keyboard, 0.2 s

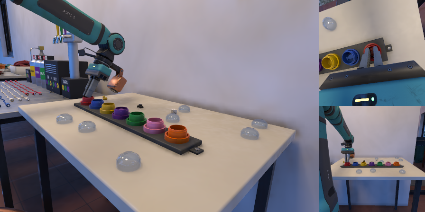R -273 140 741, -36 87 -33, -69 0 73, 11. Camera 191, 1 23 97, 100 -4 0

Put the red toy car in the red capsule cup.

> r1 z14
